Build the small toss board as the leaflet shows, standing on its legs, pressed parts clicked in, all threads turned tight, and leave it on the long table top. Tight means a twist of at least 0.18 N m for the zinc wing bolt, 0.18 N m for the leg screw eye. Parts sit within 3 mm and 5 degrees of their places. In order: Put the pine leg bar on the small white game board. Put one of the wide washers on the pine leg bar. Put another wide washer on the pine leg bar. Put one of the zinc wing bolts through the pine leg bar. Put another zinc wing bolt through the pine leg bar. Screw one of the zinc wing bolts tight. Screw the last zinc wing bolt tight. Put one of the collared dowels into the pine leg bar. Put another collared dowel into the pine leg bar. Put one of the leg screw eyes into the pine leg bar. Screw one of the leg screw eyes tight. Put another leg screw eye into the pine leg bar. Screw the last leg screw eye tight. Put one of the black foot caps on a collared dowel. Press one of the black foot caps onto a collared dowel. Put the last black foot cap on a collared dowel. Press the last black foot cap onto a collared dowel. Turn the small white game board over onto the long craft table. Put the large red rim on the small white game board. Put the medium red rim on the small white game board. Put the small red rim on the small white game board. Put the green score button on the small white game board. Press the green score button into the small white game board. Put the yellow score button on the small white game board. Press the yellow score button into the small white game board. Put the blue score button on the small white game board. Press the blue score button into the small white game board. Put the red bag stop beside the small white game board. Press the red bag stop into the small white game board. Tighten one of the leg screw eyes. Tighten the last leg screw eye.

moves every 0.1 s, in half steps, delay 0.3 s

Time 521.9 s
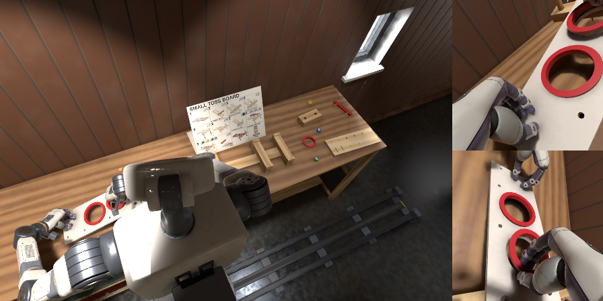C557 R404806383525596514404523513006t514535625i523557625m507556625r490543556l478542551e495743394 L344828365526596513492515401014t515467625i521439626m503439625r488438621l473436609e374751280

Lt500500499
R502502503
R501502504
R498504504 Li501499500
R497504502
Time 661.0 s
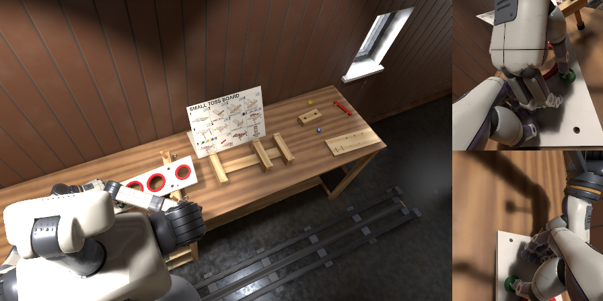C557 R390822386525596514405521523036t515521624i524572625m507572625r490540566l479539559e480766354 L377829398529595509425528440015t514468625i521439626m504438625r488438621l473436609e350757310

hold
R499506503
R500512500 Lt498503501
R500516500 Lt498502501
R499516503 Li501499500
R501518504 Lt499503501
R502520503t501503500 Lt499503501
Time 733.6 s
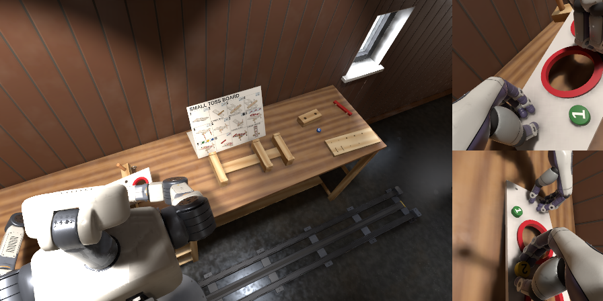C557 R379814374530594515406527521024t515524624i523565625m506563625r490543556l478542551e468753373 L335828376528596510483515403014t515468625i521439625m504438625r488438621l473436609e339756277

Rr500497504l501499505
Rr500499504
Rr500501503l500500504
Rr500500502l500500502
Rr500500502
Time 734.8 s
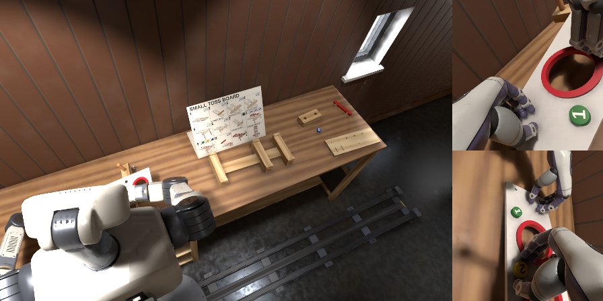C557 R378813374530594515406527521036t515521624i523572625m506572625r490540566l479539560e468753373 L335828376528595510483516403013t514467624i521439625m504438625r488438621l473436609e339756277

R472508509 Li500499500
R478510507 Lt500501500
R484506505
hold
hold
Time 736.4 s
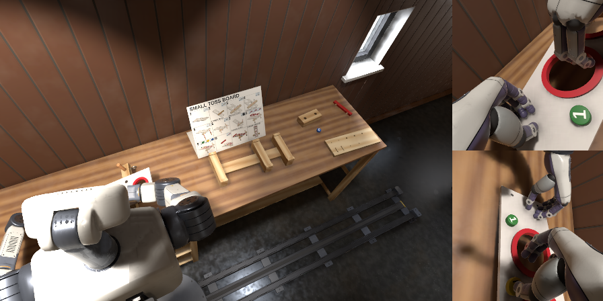C557 R372815375530594515406527521039t514518624i523572625m506572625r490540566l479539560e461752371 L335828376528595511483516403014t515468624i521439625m504438625r488438621l473436609e339756277

Rt505508499
Rt505509499 Lt501503500i500501500
Rt506510500 Lt501504500
Rt506510500
R506514506t507511500
R505508504t507512499 Lt501503501
R505494504t507512499 Li500499500
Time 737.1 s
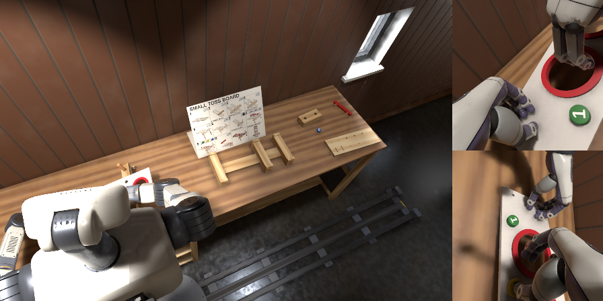C557 R372815374531594515406528521040t512517624i523572625m506572625r490540566l479539560e460751370 L335828376528596511483516403014t515467624i521439625m504438625r488438621l473436609e339756277

R504478502
R519460514501504504500t499500500i500499500m500499500
R546446530498508508500t496495500
R575442549497512509500t496494500e590492546 L505506497t500503501
R591440557496514512500t498496500e605488546
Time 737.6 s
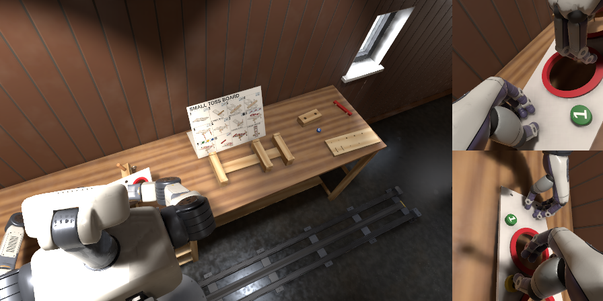C557 R373812375531594515406527521028t519529624i523572625m506572625r490540566l479539560e462752371 L335828376528596510483516403014t516468624i521439625m504438625r488438621l473436609e339756277

R600438564496516512500 L503504498
R604438563496516512500 L502502499
R600436561496516512500 Lt500503501
R600438561496516512500 L501500497
R600438561496516512500
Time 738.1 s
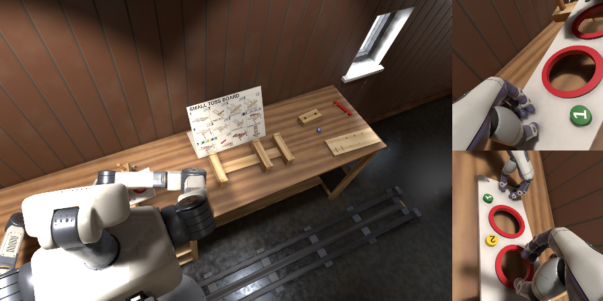C557 R393796388522597510407518531033t515523624i523571625m506571625r490540566l479539560e485750381 L335828376528596510483515403015t515468624i521438625m504438625r488438621l473436609e339756277

R601438562496518512500
R601438562496516512500 L500500500t500501500
R603438561495516511500e610436499 Lt501500500
R601436562496516512500 L500498500t500499500
R600436561496516512500
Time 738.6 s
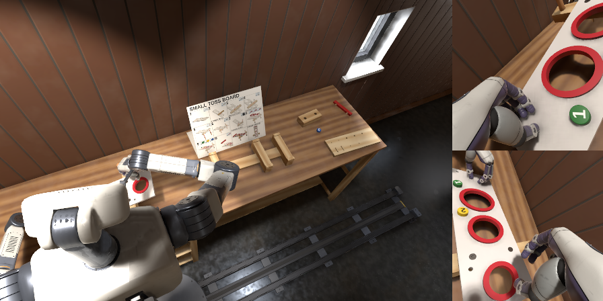C557 R419780403511599505411508545033t515523624i523571625m506571625r490540566l479539560e514742384 L335828376528596510483515403016t515470625i521438625m504438625r488438621l473436609e339756277

R586448551495514511500 L498498501t500498499
R564460539497512509500
R538476525
L499500498
hold
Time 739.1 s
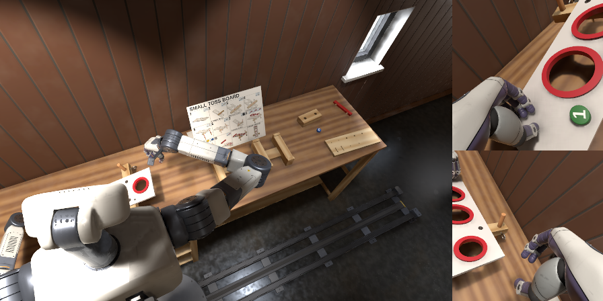C557 R443765417501600500417501556033t515523624i523571625m506571625r490540566l479539560e541725381 L335828376528596510483515403015t515468625i521438625m504438625r488438621l473436609e339756276

hold
L500498500
L500496500
L497490499
L494480499
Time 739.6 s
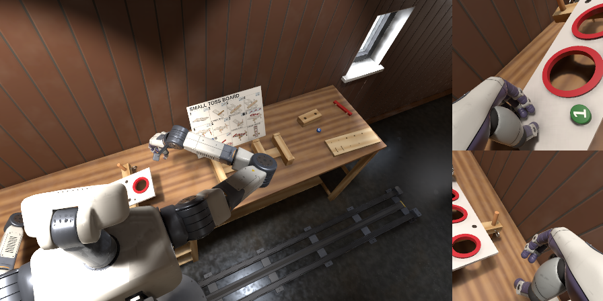C557 R446763419500600500418500557033t515523624i523571625m506571625r490540566l479539560e545721380 L335828376528595510483515403014t515468624i521438625m504438625r488438621l473436609e338755276

R500500500 L498460494499500503500
L509436489499500506500
L525414483497498509500
L538396482494498513500
L546386479493500514500
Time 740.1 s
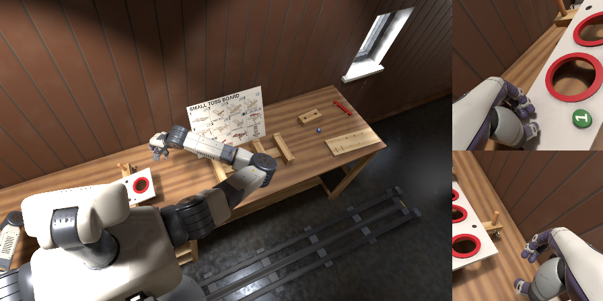C557 R446763419500600500418500557033t515523624i523571625m506571625r490540566l479539560e545721380 L335821375526596510483515403014t515468624i521438625m504438625r488438621l473436609e336754274

L547384481494500513500
L547384481494500513500
L547384481493500514500
L546384479493500514500
L546386479493500514500
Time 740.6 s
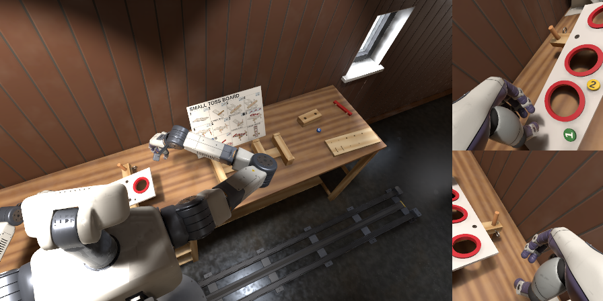C557 R446763419500600500418500557033t515523624i523571625m506571625r490540566l479539560e545721380 L344794370514599506482509402014t515468624i521438625m504438625r488438621l473436609e327744263

L541400482494500513500
L530426487496500508500
L517458493496500505500
L508482497
hold
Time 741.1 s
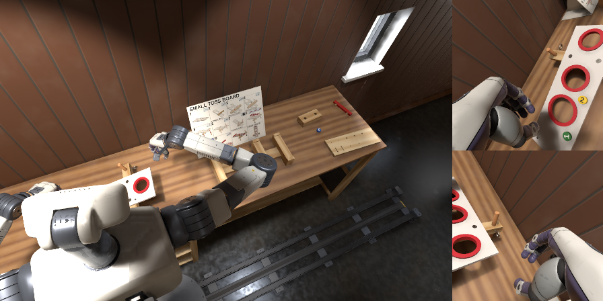C557 R446763419500600500418500557033t515523624i523571625m506571625r490540566l479539560e545721380 L355766364501600501482502402014t515468624i521438625m504438625r488438621l473436609e321737264

R500500500
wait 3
R502500499
L501500502
hold
hold
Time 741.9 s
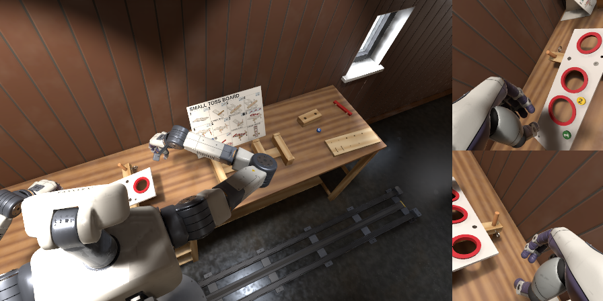C557 R446763419500600500418500557033t515523624i523571625m506571625r490540566l479539560e545721380 L356762364500600500482500402014t515468624i521438625m504438625r488438621l473436609e320736267

R500502500
hold
hold
hold
hold
hold
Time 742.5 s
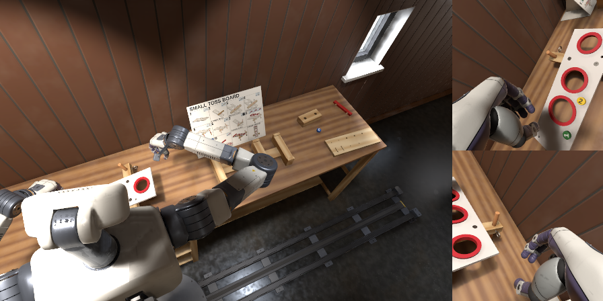C557 R447763419500600500418500557033t515523624i523571625m506571625r490540566l479539560e545721379 L356762364500600500482500402014t515468624i521438625m504438625r488438621l473436609e320737267

hold
hold
hold
hold
hold
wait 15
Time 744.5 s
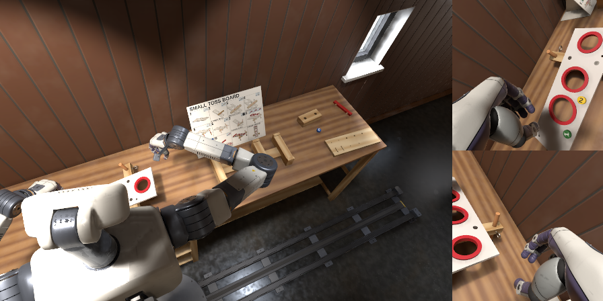C557 R447763419500600500418500557033t515523624i523571625m506571625r490540566l479539560e545721379 L356762364500600500482500402014t515468624i521438625m504438625r488438621l473436609e320736267

hold
hold
hold
hold
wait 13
B500497500
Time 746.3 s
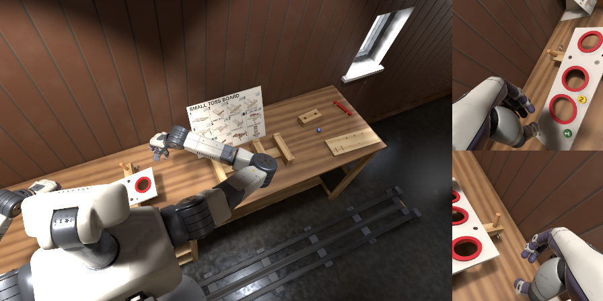C557 R447763419500600500418500557033t515523624i523571625m506571625r490540566l479539560e545721379 L356762364500600500482500402014t515468624i521438625m504438625r488438621l473436609e320736267

B500492500
L501500502 B500485500
B499479499
B499472499
R506500501 B500466499
B499460499
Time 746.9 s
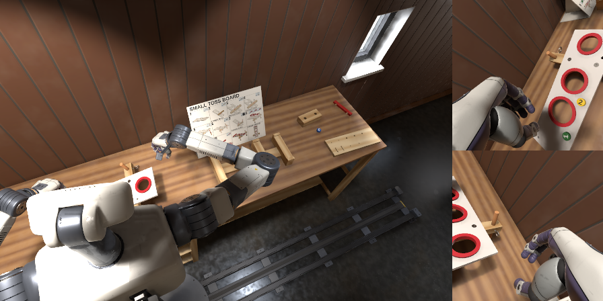C557 R450763421500600500418500557033t515523624i523571625m506571625r490540566l479539560e548721381 L360763366500600500482500402014t515468624i521438625m504438625r488438621l473436609e323736269

B499455499
B499450499
B499446499
B499442498
B499438498
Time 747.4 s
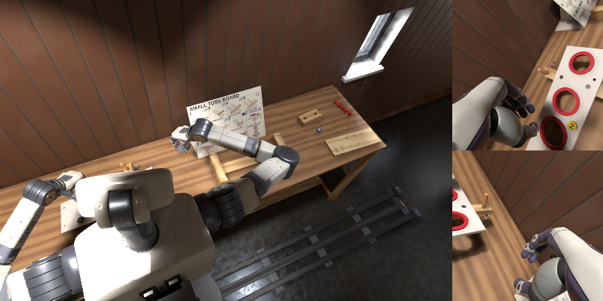C557 R470763430500600500418500558033t515523624i523571625m506571625r490540566l479539560e566721389 L380762375500600500482500402014t515468624i521438625m504438625r488438621l473436609e341736277

B499434498
B499434498
B499432498
B499430499
B500428499
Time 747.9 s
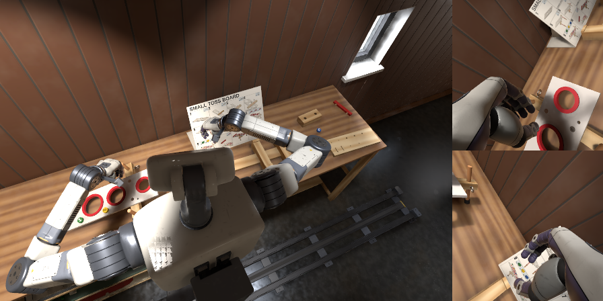C557 R502763444500600500419500558033t515523624i523571625m506571625r490540566l479539560e597721402 L411762390500600500481500402014t515468624i521438625m504438625r488438621l473436609e371736292

B499428498
B499428498
B500429498
B500432498
B500434498
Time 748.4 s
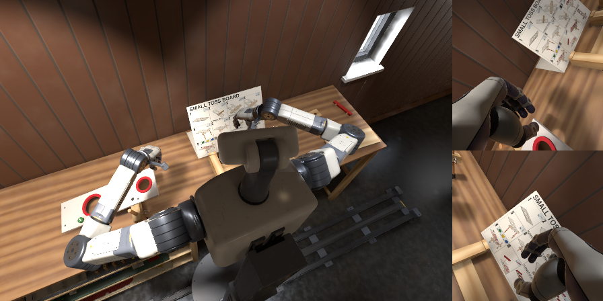C557 R539763461500600500419500559033t515523624i523571625m506571625r490540566l479539560e633721418 L448763407500600500480500402014t515468624i521438625m504438625r488438621l473436609e406736309

B500437498
B500440498
B500444499
B500448499
B500453499
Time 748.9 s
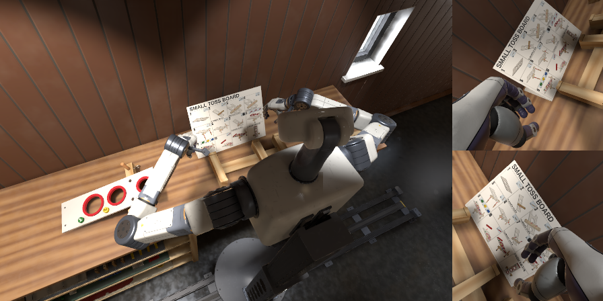C557 R573763476500600500419500559033t515523624i523571625m506571625r490540566l479539560e668721433 L482762423500600500480500402014t515468624i521438625m504438625r488438621l473436609e440737326

B500459499
B500464499
B500470499
B500476499
B501482500
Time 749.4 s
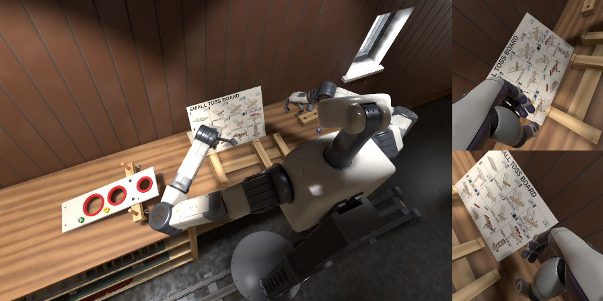C557 R598763487499600500420500560033t515523624i523571625m506571625r490540566l479539560e694721444 L506762435500600500479500402014t515468624i521438625m504438625r488438621l473436609e466737338

B500489500
B499495500
hold
hold
hold
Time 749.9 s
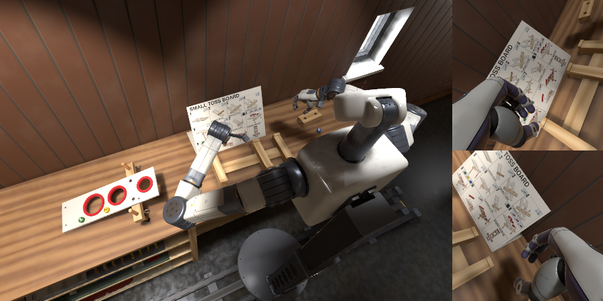C557 R608763492499600500420500560033t515523624i523571625m506571625r490540566l479539560e705721449 L516762439500600500479500402014t515468624i521438625m504438625r488438621l473436609e476736343

hold
hold
hold
hold
hold
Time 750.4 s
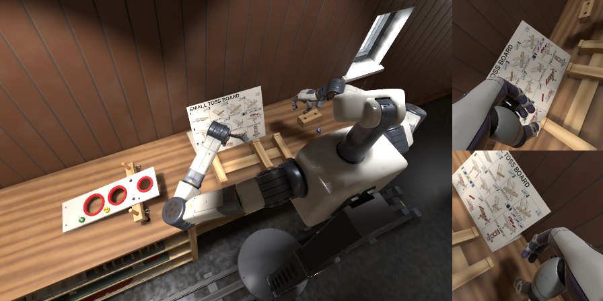C557 R607763491500600500420500560033t515523624i523571625m506571625r490540566l479539560e705721449 L515762439500600500479500402014t515468624i521438625m504438625r488438621l473436609e477736343

hold
hold
hold
R512514507500502500500t500497500i500503500m500503500
R525530512500504500500
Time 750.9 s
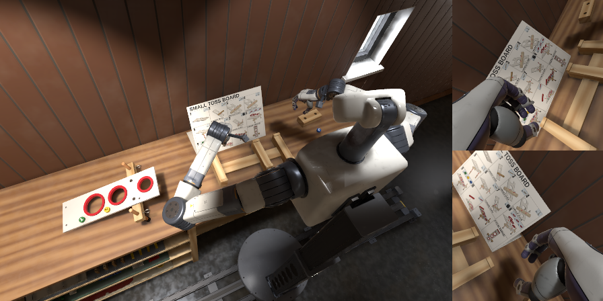C557 R607763491500600500420500560033t515523624i523571625m506571625r490540566l479539560e705721449 L515762439500600500479500402014t515468624i521438625m504438625r488438621l473436609e477736343

R546552522500506500500
R561570531500508500500
R572582536500508500500
R575586537500508500500
R575586537500510500500
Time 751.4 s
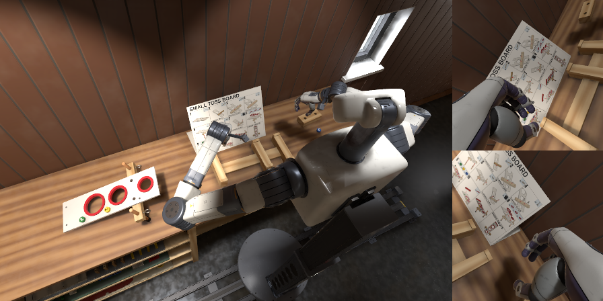C557 R614771495500600500422500562039t515520624i523574625m506574625r490540566l479539560e708720446 L515762439500600500479500402014t515468624i521438625m504438625r488438621l473436609e477736343

R575586537500510500500
R574586535500510500500
R574584535502510499500
R575586537502510499500
R573586538501510502500
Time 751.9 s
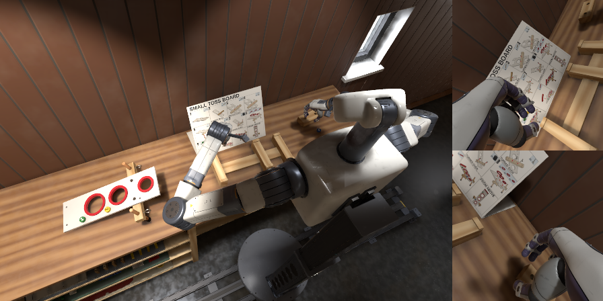C557 R633793504500600499427500568039t515520624i523574625m506574625r490540566l479539560e713719440 L515762439500600500479500402014t515468624i521438625m504438625r488438621l473436609e477736343

R572584536500510500500
R568580534502510499500
R554560527502508499500
R538542518
R518520509
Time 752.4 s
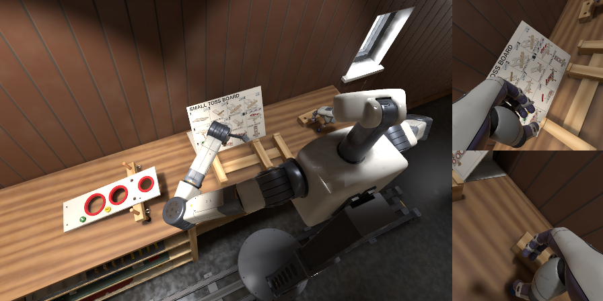C557 R652815513500600499433500575039t515520624i523574625m506574625r490540566l479539560e711724439 L516762439500600500479500402014t515468624i521438625m504438625r488438621l473436609e477736343

hold
hold
hold
hold
hold
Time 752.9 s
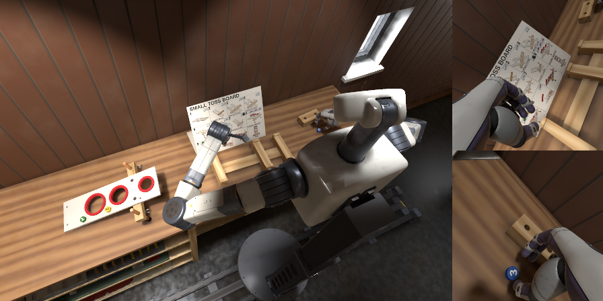C557 R659822516500600500435500576039t515520624i523574625m506574625r490540566l479539560e708729439 L516762439500600500479500402014t515468624i521438625m504438625r488438621l473436609e477736343

R498500501
hold
hold
hold
hold
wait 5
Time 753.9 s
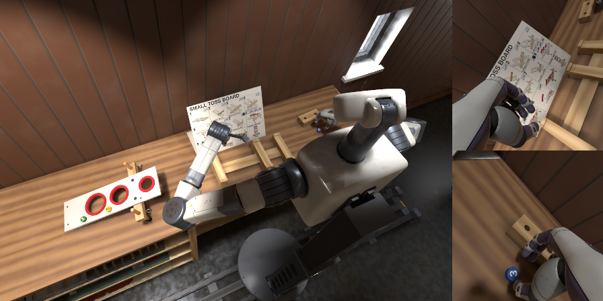C557 R658822516500600500435500576039t515520624i523574625m506574625r490540566l479539560e708729439 L516762439500600500479500402014t515468624i521438625m504438625r488438621l473436609e477736343

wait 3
R500508500
R502518499
R501530497
R502538499
R501538497
R502532499
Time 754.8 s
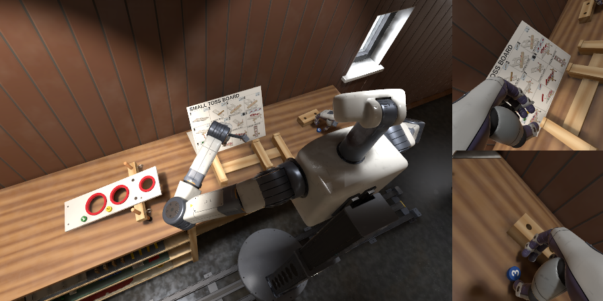C557 R658824516500600500435500576039t515520624i523574625m506574625r490540566l479539560e707730439 L515762439500600500479500402014t515468624i521438625m504438625r488438621l473436609e477736343

R500522500
R500514500
R500508500
hold
hold
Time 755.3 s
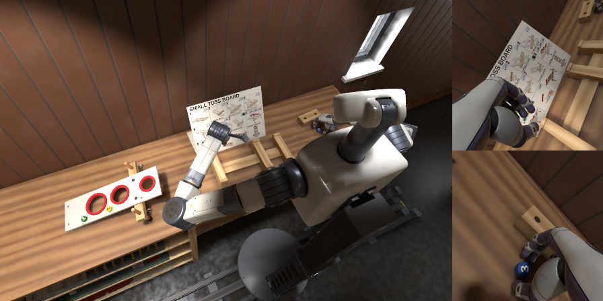C557 R658832516500600500435500576039t515520624i523574625m506574625r490540566l479539560e703736439 L516762439500600500479500402014t515468624i521438625m504438625r488438621l473436609e477736343

Rt500504500i500496500m500496500
hold
Rt500504500i500496500m500496500
Rt500503500i500496500m500496500
Rt500503500i500496500m500496500
Ri500496500m500496500
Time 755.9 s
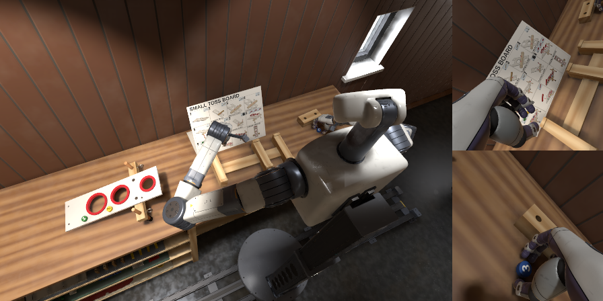C557 R659833516500600500435500576033t515523624i523571625m506571625r490540566l479539560e702737439 L516762439500600500479500402014t515468624i521438625m504438625r488438621l473436609e477736343

Rt500503500i500496500m500496500
Ri500496500m500496500
Rt499503500i500496500m500496500
Rt499500500i500496500m500495500
Rt500499500i500498500m500501500
